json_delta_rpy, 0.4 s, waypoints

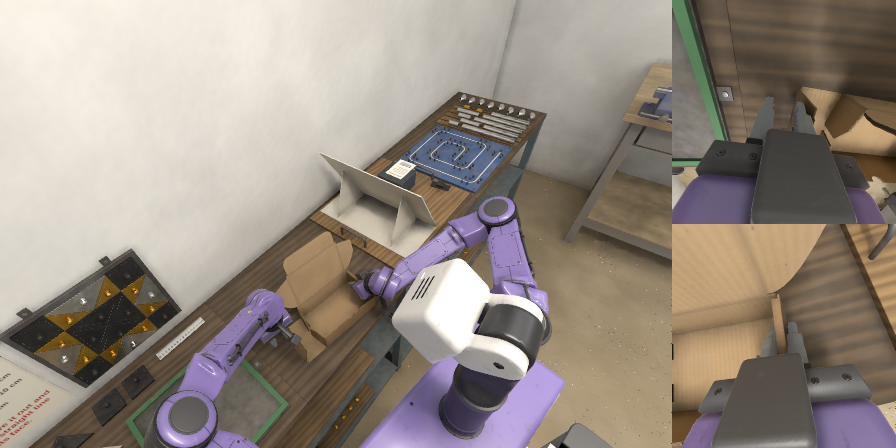R 515 -196 27, 68 -1 -73, -2 -100 0, 13. L 532 98 45, 12 -3 -99, -2 -100 2, 29. Base. Camera 27 213 976, 56 -41 -72, -66 -74 -9

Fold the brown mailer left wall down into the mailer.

{"right": {"position": {"x": 1.7, "y": -2.1, "z": -9.6}, "rotation": {"roll": -0.1, "pitch": -2.3, "yaw": 0.1}, "grip": 0.10}, "left": {"position": {"x": 1.6, "y": 10.4, "z": -32.1}, "rotation": {"roll": 1.1, "pitch": -1.4, "yaw": 0.0}, "grip": 0.32}}
